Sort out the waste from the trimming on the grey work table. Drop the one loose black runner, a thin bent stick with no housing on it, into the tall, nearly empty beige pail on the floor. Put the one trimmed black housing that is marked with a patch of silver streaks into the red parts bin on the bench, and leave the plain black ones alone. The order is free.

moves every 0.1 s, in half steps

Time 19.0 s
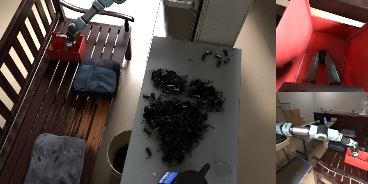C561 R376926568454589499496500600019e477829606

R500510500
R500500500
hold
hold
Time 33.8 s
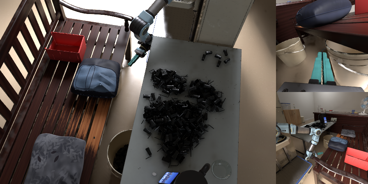C561 R490944553435523427434531568003e510851559

hold
hold
hold
hold
R500498500
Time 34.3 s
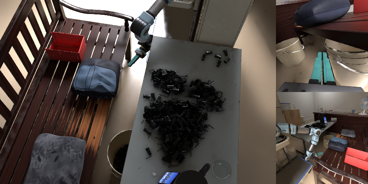C561 R490945553435524428435531569003e510851559

R494498496500502500500e490496508
R481494490498506501500e468486524
R469490484499508503500e454480538
R462486482499508503500e449476546
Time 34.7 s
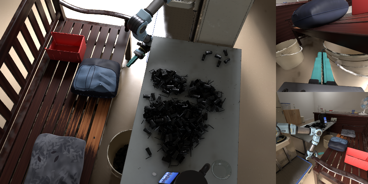C561 R487944551432523431437530572003e504849564

R467488486499506503500e458478538
R483492493e480490520
R495496498e494498506
hold
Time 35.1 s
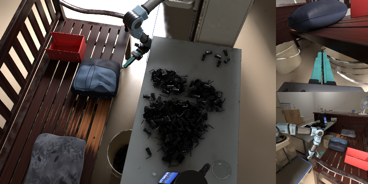C561 R482942549430522432439530573003e499846569

hold
R497498503501502504500e508504493
R489498506503506509500e514508486
R479498512505512515500e522514479
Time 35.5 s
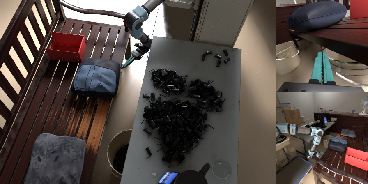C561 R481942549428520434439527575003e500847567

R473500518507518521500e527518475
R468500522507522521500e530522477
R466500523506522517500e527518480
R467500520505522513500e524516483
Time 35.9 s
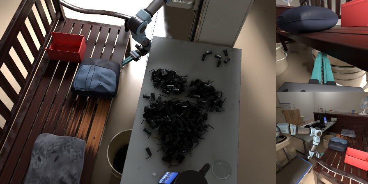C561 R474942554417512445447515583003e506851563

R471502519502520512500e522514484
R478502514501516508500e519512487
R484500508499510504500e514506491
R492500503501504502500
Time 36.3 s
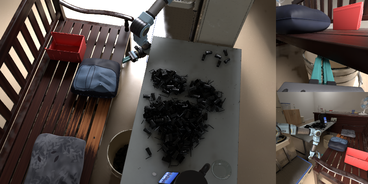C561 R469943557411507455456511589003e510853560

hold
hold
hold
hold
R501498502500500500512
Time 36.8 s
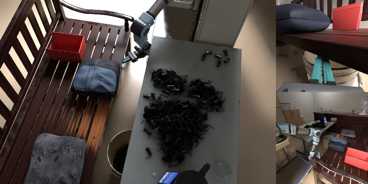C561 R469943557411507456456510589003e510853560

hold
hold
hold
hold
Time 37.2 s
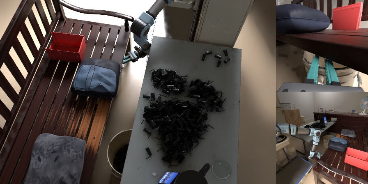C561 R469943557411507456456510589015e510853560

hold
hold
hold
R499500498
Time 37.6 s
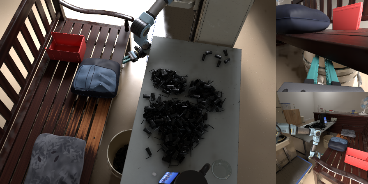C561 R469943557411507456456510589015e510853560

hold
hold
hold
R506498500499496498500e508500493
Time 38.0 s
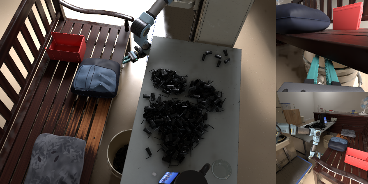C561 R469943556411507455456511589015e510853560

R514498497499492498500e519500482
R523496494501484496500e532500471
R531496491501476491500e543500466
R537496491500470487500e547502466
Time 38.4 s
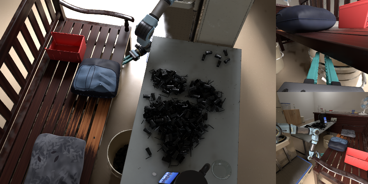C561 R474943555418512443445513582015e517853554

R539498490496470484500e547508471
R537498491493472481500e542512476
R500498500500500500500
R500498500
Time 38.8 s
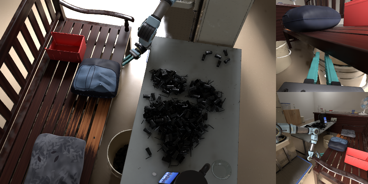C561 R476942555423514438440515578015e521854552

hold
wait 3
R502500499499500498500
R508502499502496493500e485488505
R516502498504492488500e469476513
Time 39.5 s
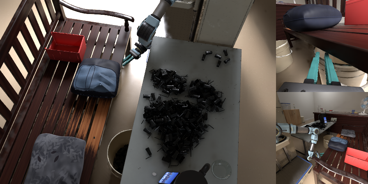C561 R477943554425517437439517577015e520853552

R525500498507486483500e451464524
R534494494505482479500e441454532
R544486493503480478500e439450537
R547478489501478478500e444452539
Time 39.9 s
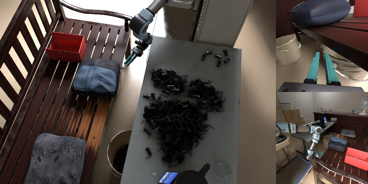C561 R486941553437530429433524570015e508844558

R545474490498478482500e451458536
R535474492497482486500e464466530
R523480494497488491500e478480521
R512490498e487488511
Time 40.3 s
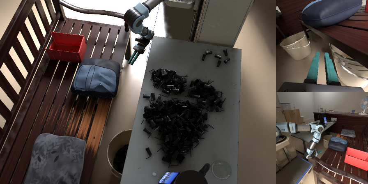C561 R492937552448534422428532562015e500837565

Re498498501
R500498500
hold
R500498500500500500527
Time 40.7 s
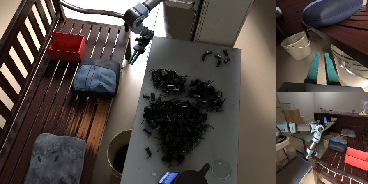C561 R493937552448534422428532562015e500837565

hold
hold
hold
hold
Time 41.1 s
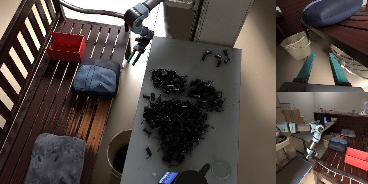C561 R493937552448534422428532562042e500837565

hold
hold
hold
hold
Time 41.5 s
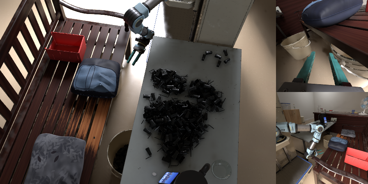C561 R493937552448534422428532562042e500837565

hold
hold
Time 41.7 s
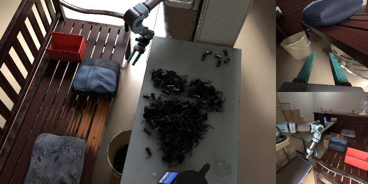C561 R493937552448534422428532562042e500837565

hold
hold
hold
hold
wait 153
done
